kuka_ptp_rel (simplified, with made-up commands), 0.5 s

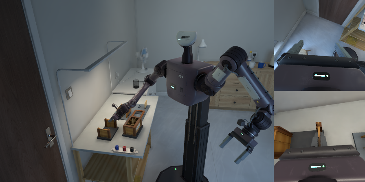R joints -21 52 -14 94 14 -49 -103, 437 -526 86, 50 -55 -67, -74 -67 0, 6. L joints 154 32 91 122 74 20 -83, 269 510 377, 65 -21 -73, -38 -92 -8, 110. Torso joints 861. Base. Camera 1019 910 1055, -48 -78 -41, -84 54 -4

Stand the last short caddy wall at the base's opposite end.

R: PTP_REL {A1 0.16, A2 0.03, A3 -0.21, A4 -0.07, A5 0.22, A6 -0.15, A7 -0.16}
R: GRIP(21.5)
L: PTP_REL {A1 0.03, A2 0.02, A3 -0.09, A4 0.03, A5 0.05, A6 0.03, A7 -0.07}
